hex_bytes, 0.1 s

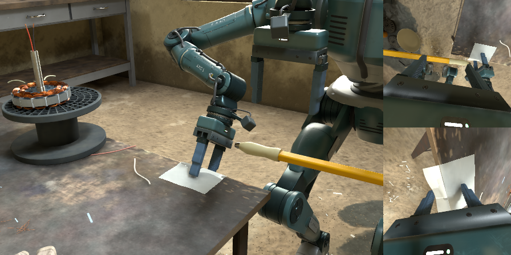R 16 439 791, -32 84 -44, -48 -54 -69, 66. L 154 218 639, -2 100 -2, -79 0 61, 95. Camera 432, -1 38 92, 100 2 0

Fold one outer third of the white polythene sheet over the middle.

80280882D6737F77FF77371D85D8657F08CD876502
